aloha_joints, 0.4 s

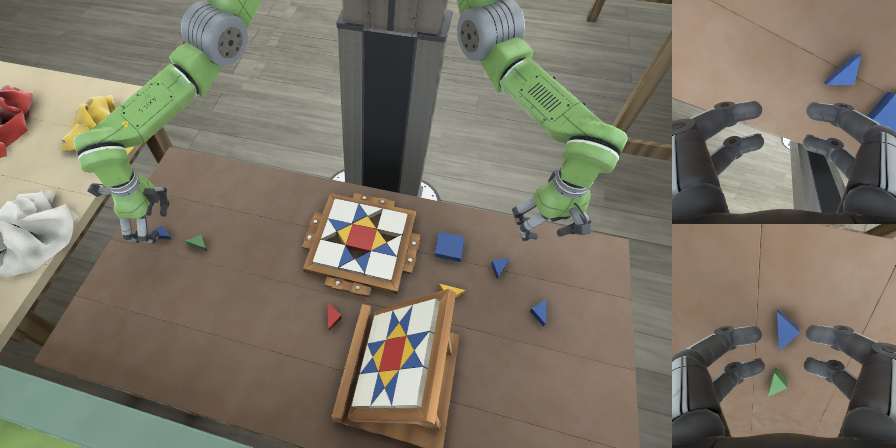R joints 25 21 21 41 149 99 -65, 531 -410 48, 0 0 -100, -99 -17 0, 39, tips 19 -27 131, 18 28 131, -18 28 131, -18 -28 131. L joints 40 -27 58 60 144 111 -143, 351 421 79, 0 0 -100, 39 -92 0, 39, tips 18 27 131, 18 -28 131, -18 -28 130, -18 28 131. Torso joints 847. Base. Camera 950 181 914, -51 -18 -84, -27 96 -4
[0.695, -0.465, 1.011, 1.054, 2.512, 1.945, -2.502, 0.31, 0.018, 0.027, 0.131, 0.018, -0.028, 0.131, -0.018, -0.028, 0.130, -0.018, 0.028, 0.131, 0.440, 0.362, 0.367, 0.716, 2.606, 1.733, -1.138, 0.31, 0.019, -0.027, 0.131, 0.018, 0.028, 0.131, -0.018, 0.028, 0.131, -0.018, -0.028, 0.131, 0.847, 0.000, 0.000, 0.000]

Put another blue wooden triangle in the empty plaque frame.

[0.694, -0.464, 1.011, 1.053, 2.511, 1.945, -2.501, 0.31, 0.018, 0.027, 0.131, 0.018, -0.028, 0.131, -0.018, -0.027, 0.130, -0.018, 0.028, 0.131, 0.438, 0.412, 0.296, 0.669, 2.644, 1.645, -1.097, 0.22, 0.019, -0.022, 0.131, 0.018, 0.022, 0.131, -0.018, 0.022, 0.131, -0.018, -0.022, 0.131, 0.847, 0.000, 0.000, 0.000]
